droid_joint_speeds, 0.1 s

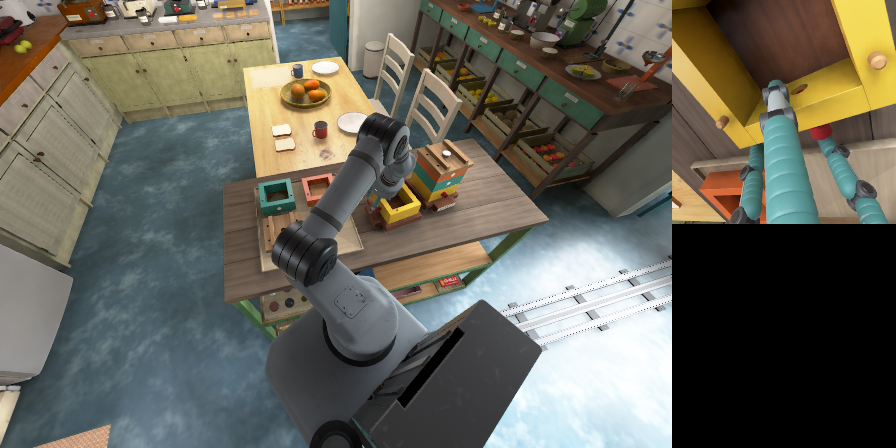R joints -4 81 61 85 23 33 -19, 394 -436 70, 28 -10 -96, -96 6 -28, 68. Torso joints 861. Base. Head -41 55. Camera -5 121 864, 43 -38 -82, -65 -76 0

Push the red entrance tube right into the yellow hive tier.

[0.13, -0.07, 0.03, -0.07, -0.07, 0.13, -0.09, 0.55, 0.000, 0.000, 0.000, 0.00, 0.00, 0.00]
